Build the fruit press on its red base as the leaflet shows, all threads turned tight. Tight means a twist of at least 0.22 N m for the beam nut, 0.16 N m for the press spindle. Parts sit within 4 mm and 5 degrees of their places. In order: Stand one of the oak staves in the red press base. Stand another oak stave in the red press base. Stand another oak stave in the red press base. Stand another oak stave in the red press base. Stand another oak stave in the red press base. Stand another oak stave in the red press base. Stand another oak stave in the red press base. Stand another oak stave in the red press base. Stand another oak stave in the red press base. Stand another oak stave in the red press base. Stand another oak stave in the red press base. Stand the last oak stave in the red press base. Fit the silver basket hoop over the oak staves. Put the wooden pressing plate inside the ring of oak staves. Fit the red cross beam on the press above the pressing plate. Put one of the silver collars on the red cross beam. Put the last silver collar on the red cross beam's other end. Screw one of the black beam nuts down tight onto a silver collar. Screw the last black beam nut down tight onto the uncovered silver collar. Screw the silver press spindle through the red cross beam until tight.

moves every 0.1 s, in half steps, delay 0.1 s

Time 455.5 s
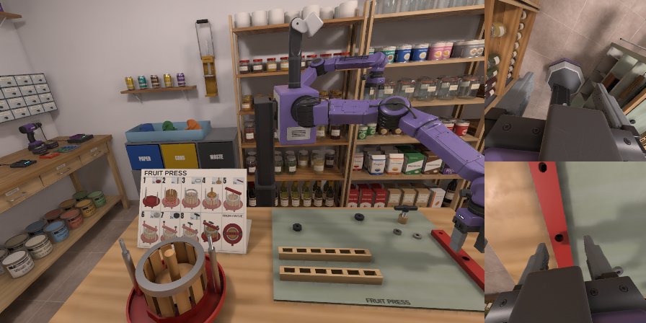C523 R660639379499600500401499510061e629550449 L689566594500600500517500401094e622515644

hold
hold
hold
hold
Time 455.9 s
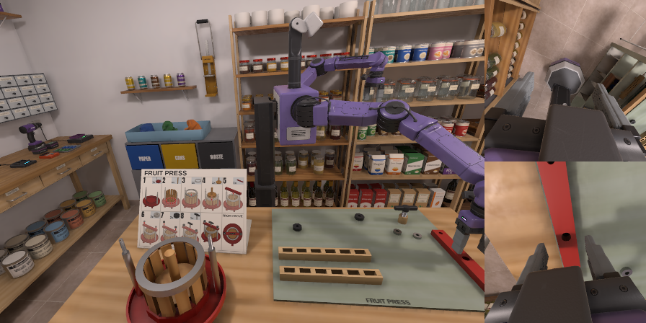C523 R662641379500600500401500510061e629552449 L689566594500600500517500401094e622515644

hold
R496520498500502500500
R494540496
R494556496
R498554496
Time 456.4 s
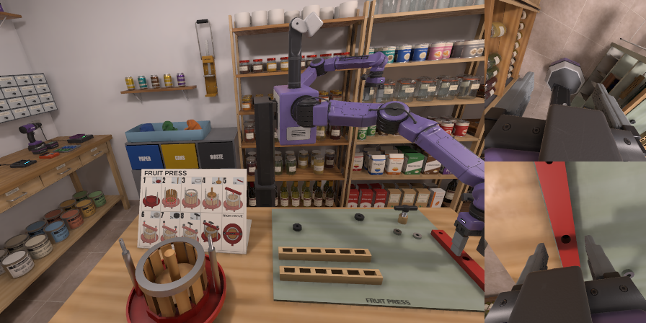C523 R661644379500600500401500511061e629554448 L689566594500600500517500401094e622515644

R500540500
R500520500
hold
hold
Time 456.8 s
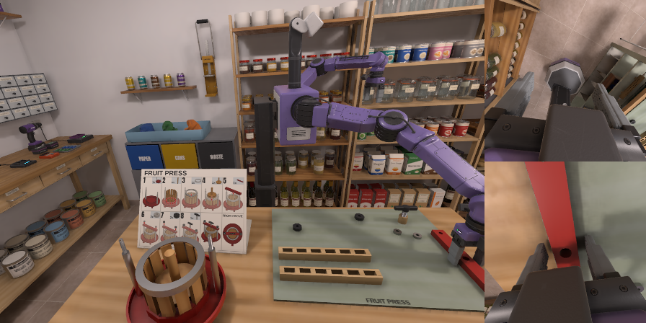C523 R661652379500600500401500511061e627560446 L689566594500600500517500401094e622515644

hold
R500500500500500500460
R500500500500500500460
R500500500500500500460
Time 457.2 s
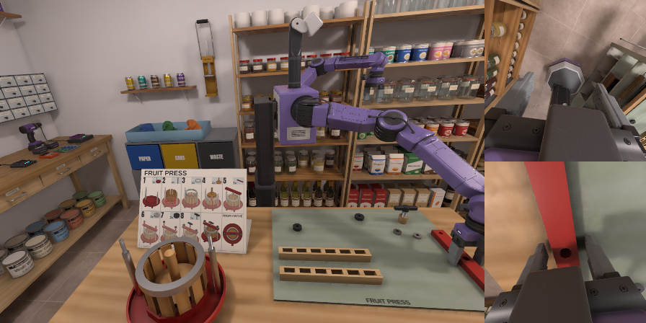C523 R661652379500600500401500511059e627560446 L689566594500600500517500401094e622515644

R500500500500500500464
hold
hold
R500482500
R500452500
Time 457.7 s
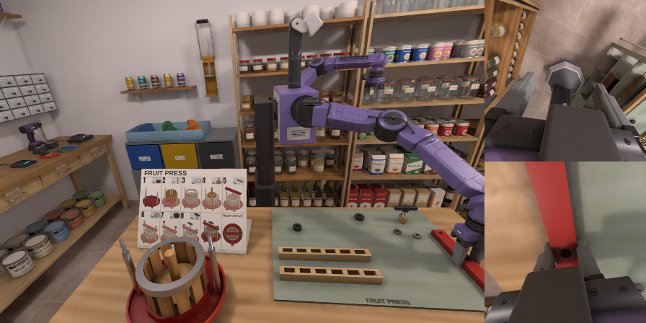C523 R661652379500600500401500511036e627560445 L689566594500600500517500401094e622515644

R500424500e514448520
R498406502
R498420504
R498452502
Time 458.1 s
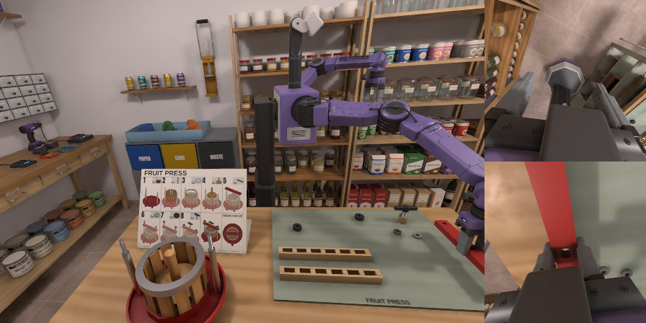C523 R661639379500600500401500511036e629552448 L689566594500600500517500401094e622515644

hold
hold
hold
R500496502
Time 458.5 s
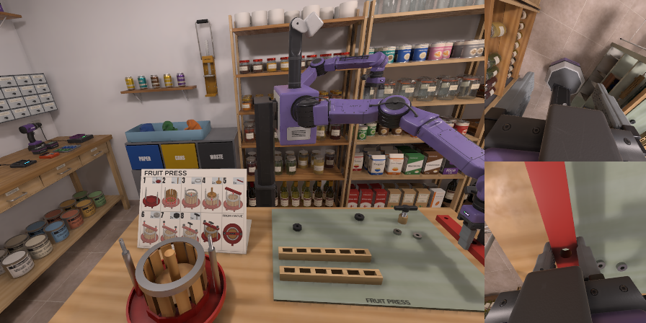C523 R661636378500600500401500511036e629548449 L689566594500600500517500401094e622515644

hold
hold
R500494504
hold
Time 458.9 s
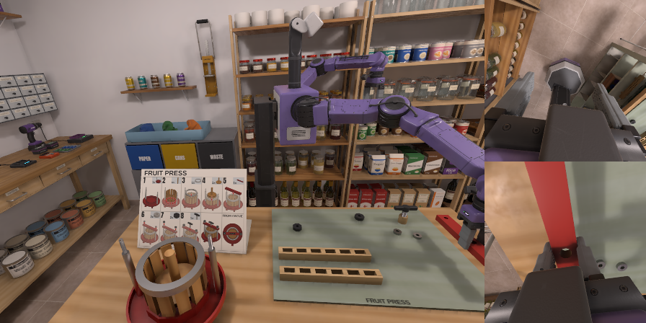C523 R661636379500600500401500511036e629548449 L689566594500600500517500401094e622515644

hold
hold
B500500499
B499500493
B498500485
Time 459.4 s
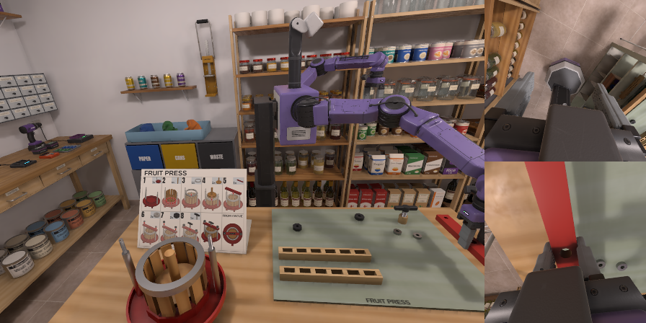C523 R661636379500600500401500511036e630548449 L689566594500600500517500401094e622515644

B498500483
B497500488
B487500487
B472501476
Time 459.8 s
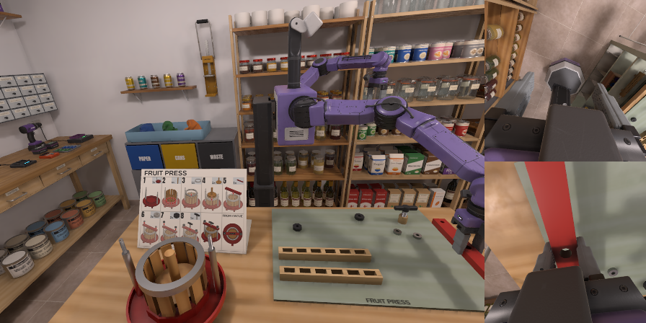C523 R653636374500600501401500516036e625548446 L690566587500600500513500401094e625515641

R490490504 L492496504 B458501463
R480490498 B451502456
B452502457
B462501465
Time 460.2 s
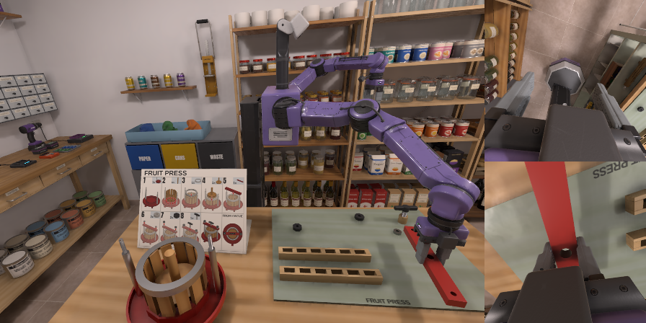C523 R615636366500600500404500526036e600548442 L676566574500600500502500400094e618515636

R510496504 B478500482
R524498508 L522514508
hold
hold
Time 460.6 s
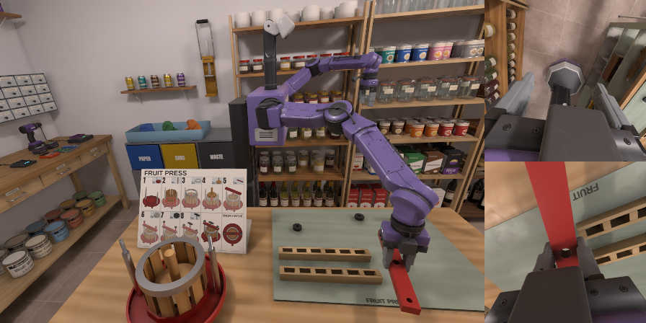C523 R598636365500600500405500531036e581548440 L669566569500600500497500400094e613515632

hold
hold
hold
hold
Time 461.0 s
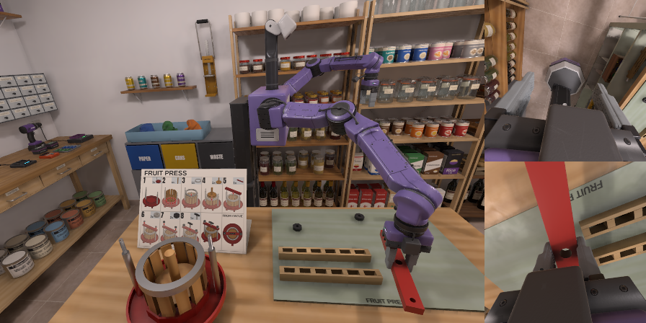C523 R598636364500600500405500531036e582548440 L668566569500600500497500400094e613515632

hold
hold
hold
hold
